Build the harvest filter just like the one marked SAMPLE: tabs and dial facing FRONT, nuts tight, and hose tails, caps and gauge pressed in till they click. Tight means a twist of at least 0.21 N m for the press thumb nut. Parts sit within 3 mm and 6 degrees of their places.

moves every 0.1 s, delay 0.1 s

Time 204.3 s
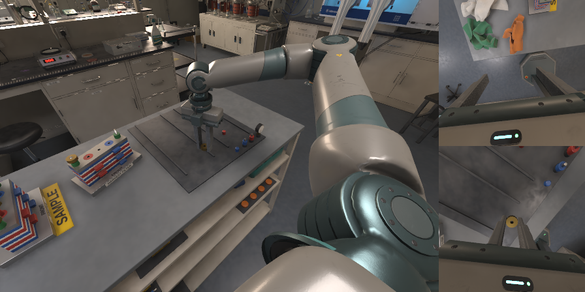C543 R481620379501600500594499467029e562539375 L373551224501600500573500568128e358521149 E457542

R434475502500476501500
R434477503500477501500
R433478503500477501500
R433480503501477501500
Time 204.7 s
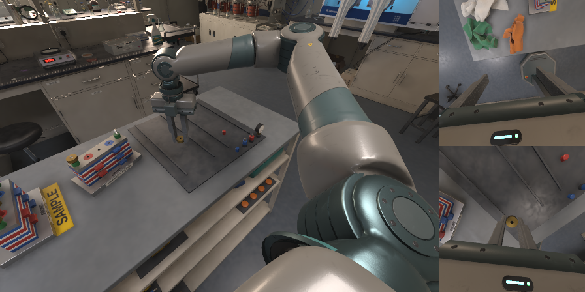C543 R459613381500600500600500493029e541535377 L373551224501600500573500568128e358521149 E457542

R432481503501476501500e431493494
R432482503501476501500e430493490
R432483503501475501500e429496487
R432485503501473501500e429499483
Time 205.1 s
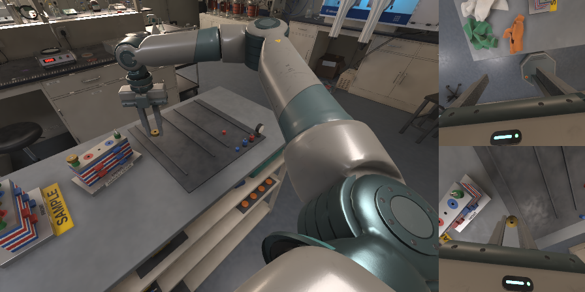C543 R438607382500600500598500519029e519533375 L373551224501600500573500568128e359521149 E457542

R434487503501470501500e430502480
R439489503501468501500
R451492503501469501500
R465495503501472501500
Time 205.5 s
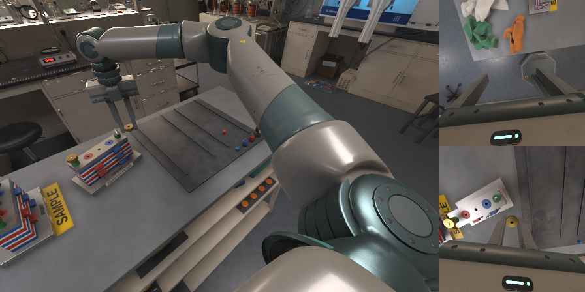C543 R416603383500600500586500550029e499533368 L373551224501600500573500568128e359520149 E457542

R480498502501478501500
R490500501500484501500
R497500500500491500500
hold
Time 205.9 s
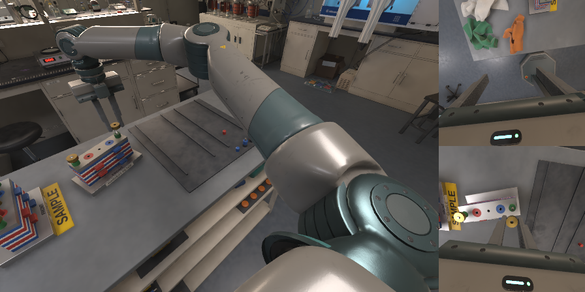C543 R409602384500600500572500570029e493535366 L373551224501600500573499568128e359520149 E457542

hold
hold
R502499500
hold
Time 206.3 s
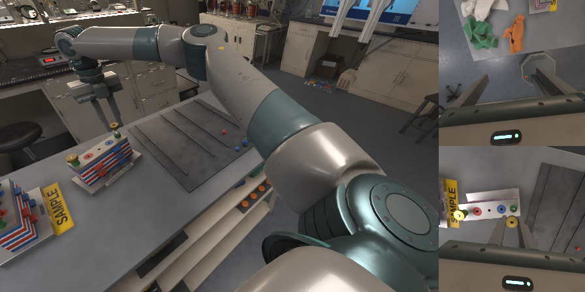C543 R409602384500600500570500571029e492535366 L373551224501600500573499568128e359520149 E457542

hold
hold
R503499501
hold
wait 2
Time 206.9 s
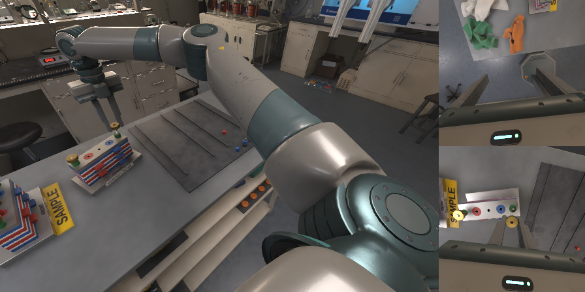C543 R409602384500600500570500571029e493535366 L373551224501600500573499568128e359520149 E457542

hold
R498500503
R495502507
R491503510
R490504511
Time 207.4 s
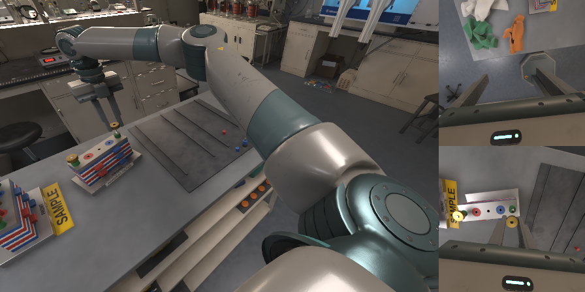C543 R408603385500600500570500571029e490536365 L373551224501600500573499568128e359520149 E457542

R493505508
R497505505
R500506502501499501500
R501506500
